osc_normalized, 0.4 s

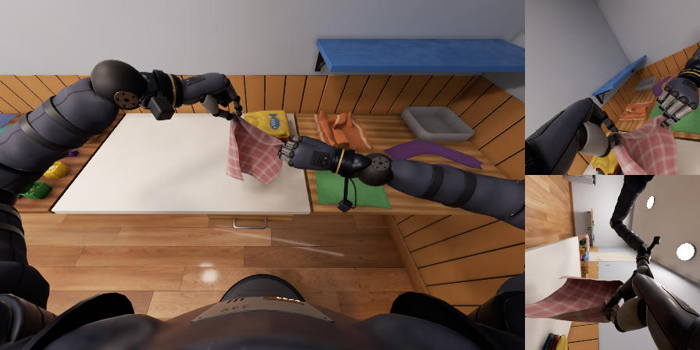R 468 -60 1021, 75 48 -45, -30 86 42, 0, tips 15 41 123, 17 53 124, 6 45 63, -10 43 56, -22 42 51. L 506 65 1118, 22 -45 -86, -58 65 -49, 0, tips 15 -40 123, 17 -53 125, 6 -45 63, -10 -43 56, -22 -42 51. Base. Head 0 53. Camera 124 0 1377, 60 0 -80, 0 -100 0

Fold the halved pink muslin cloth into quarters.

[-0.070, -0.068, 0.121, -0.076, 0.079, 0.059, 1.00, 0.000, 0.000, 0.000, 0.000, 0.000, 0.000, 0.000, 0.000, 0.000, 0.000, 0.000, 0.000, 0.000, 0.000, 0.000, -0.133, 0.070, -0.064, 0.120, -0.172, -0.297, 1.00, 0.000, 0.000, 0.000, 0.000, 0.000, 0.000, 0.000, 0.000, 0.000, 0.000, 0.000, 0.000, 0.000, 0.000, 0.000, 0.000, 0.000, 0.000, 0.000, 0.000]
